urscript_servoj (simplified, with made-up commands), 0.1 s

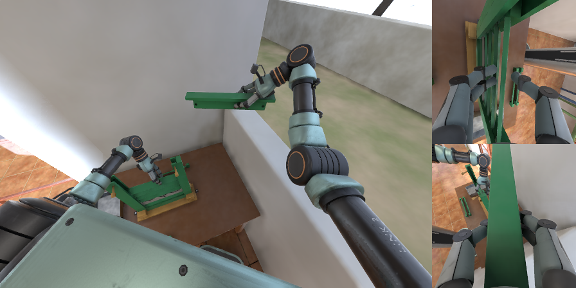R joints 67 -16 51 45 -108 21, 619 87 648, -15 73 -66, 98 21 1, 14, tips 0 -15 145, 12 16 146, -12 16 146. L joints 0 43 82 67 -99 37, 367 410 278, -20 -42 -88, -69 -57 43, 24, tips 0 21 146, 12 -20 146, -12 -20 147. Torso joints 937. Base. Head 17 50. Camera 129 25 979, 61 19 -77, 29 -96 0
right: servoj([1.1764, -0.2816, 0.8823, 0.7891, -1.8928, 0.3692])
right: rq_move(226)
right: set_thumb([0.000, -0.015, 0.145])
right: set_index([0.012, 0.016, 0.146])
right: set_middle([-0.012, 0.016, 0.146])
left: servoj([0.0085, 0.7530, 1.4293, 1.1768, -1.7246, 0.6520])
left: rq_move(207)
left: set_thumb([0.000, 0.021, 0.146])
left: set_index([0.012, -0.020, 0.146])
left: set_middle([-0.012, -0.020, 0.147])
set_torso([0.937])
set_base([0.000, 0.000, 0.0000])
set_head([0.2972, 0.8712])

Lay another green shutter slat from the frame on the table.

right: servoj([1.1809, -0.2805, 0.8718, 0.7916, -1.8881, 0.3658])
right: rq_move(255)
right: set_thumb([0.000, 0.005, 0.135])
right: set_index([0.012, -0.002, 0.137])
right: set_middle([-0.012, 0.002, 0.140])
left: servoj([0.0064, 0.7458, 1.4266, 1.1680, -1.7198, 0.6488])
left: set_thumb([0.000, 0.021, 0.145])
left: set_index([0.012, -0.019, 0.146])
set_base([0.000, 0.000, -0.0001])
